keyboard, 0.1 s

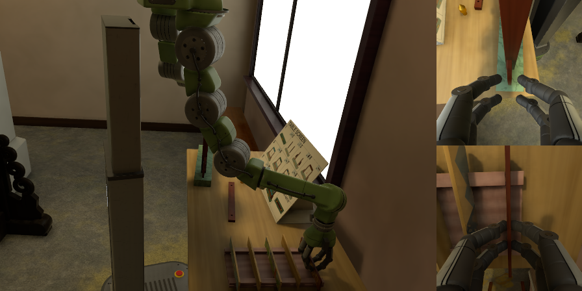R 371 800 852, 0 100 0, 100 0 9, 0, tips 18 -8 146, 18 8 146, -18 8 146, -18 -8 146. L 6 714 1681, 0 85 -52, -100 1 1, 24, tips 19 20 146, 18 -20 147, -18 -20 146, -18 20 147. Base. Camera 842, 4 43 90, 100 -8 0

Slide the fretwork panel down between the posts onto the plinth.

R> r8 s1 L> r7
